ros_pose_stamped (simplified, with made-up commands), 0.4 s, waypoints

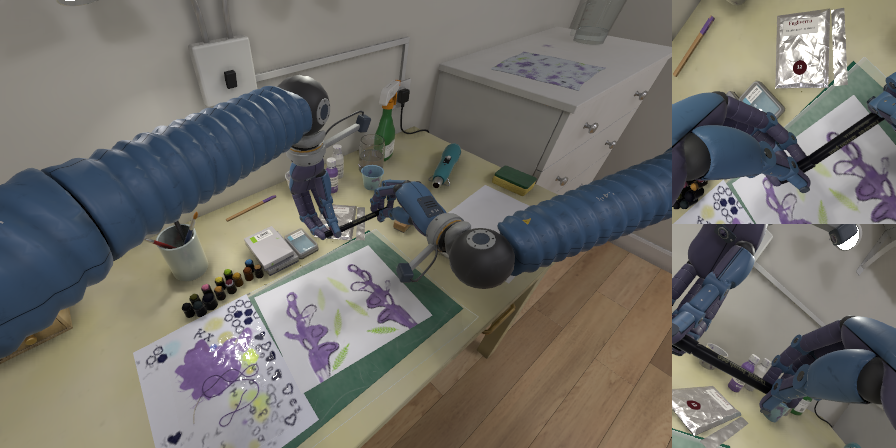R 710 -325 875, 71 -5 -70, 67 -24 70, 7, tips 12 35 144, 24 55 142, 6 57 143, -10 51 138. L 730 -223 879, -61 -1 -80, -80 4 60, 8, tips 13 -32 145, 24 -54 143, 5 -56 142, -10 -48 138. Camera 364 48 1313, 59 -44 -68, -61 -79 -1
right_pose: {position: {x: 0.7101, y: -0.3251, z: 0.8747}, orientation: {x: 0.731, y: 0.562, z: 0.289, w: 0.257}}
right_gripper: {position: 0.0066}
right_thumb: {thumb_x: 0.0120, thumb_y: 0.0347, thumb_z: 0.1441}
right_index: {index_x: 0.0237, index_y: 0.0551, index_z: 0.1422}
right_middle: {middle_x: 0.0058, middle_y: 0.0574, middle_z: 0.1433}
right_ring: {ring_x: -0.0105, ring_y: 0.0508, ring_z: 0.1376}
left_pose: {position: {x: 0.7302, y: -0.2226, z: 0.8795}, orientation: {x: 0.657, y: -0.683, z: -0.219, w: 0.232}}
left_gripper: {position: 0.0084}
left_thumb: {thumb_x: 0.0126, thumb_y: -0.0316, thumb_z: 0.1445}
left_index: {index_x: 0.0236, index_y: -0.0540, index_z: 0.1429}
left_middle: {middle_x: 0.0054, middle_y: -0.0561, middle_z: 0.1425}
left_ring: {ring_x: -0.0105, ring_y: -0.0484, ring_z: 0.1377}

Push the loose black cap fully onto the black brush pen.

right_pose: {position: {x: 0.7101, y: -0.3207, z: 0.8748}, orientation: {x: 0.729, y: 0.565, z: 0.290, w: 0.256}}
right_gripper: {position: 0.0000}
right_thumb: {thumb_x: 0.0169, thumb_y: 0.0607, thumb_z: 0.1401}
right_index: {index_x: 0.0209, index_y: 0.0404, index_z: 0.1361}
right_middle: {middle_x: 0.0057, middle_y: 0.0474, middle_z: 0.1383}
right_ring: {ring_x: -0.0104, ring_y: 0.0511, ring_z: 0.1375}
left_pose: {position: {x: 0.7264, y: -0.2397, z: 0.8800}, orientation: {x: 0.655, y: -0.685, z: -0.217, w: 0.234}}
left_gripper: {position: 0.0000}
left_thumb: {thumb_x: 0.0166, thumb_y: -0.0577, thumb_z: 0.1405}
left_index: {index_x: 0.0206, index_y: -0.0381, index_z: 0.1360}
left_middle: {middle_x: 0.0054, middle_y: -0.0471, middle_z: 0.1384}
left_ring: {ring_x: -0.0103, ring_y: -0.0480, ring_z: 0.1375}
